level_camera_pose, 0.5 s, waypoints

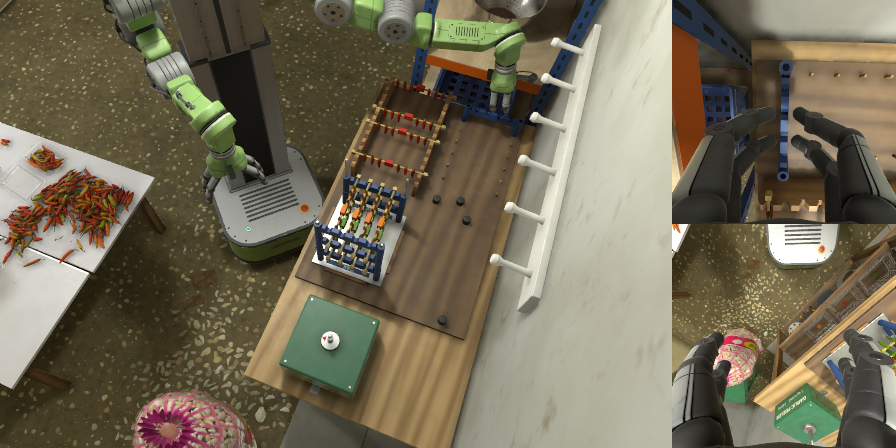R -267 1118 689, 0 100 0, 92 0 38, 126, tips 18 -74 147, 18 74 147, -18 74 147, -18 -74 147. L 509 1245 1056, 20 98 -7, -37 1 -93, 17, tips 18 17 147, 18 -16 146, -18 -16 146, -18 17 147. Base. Camera 1373, -1 89 46, 100 1 0
R433779422500600500592500538126t500500500i500500500m500500500r500500500 L627811514520598493463501407017t500500500i500500500m500500500r500500500 B500500500

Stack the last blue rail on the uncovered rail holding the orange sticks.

L627825514520598493463501407017t500499500r500499500
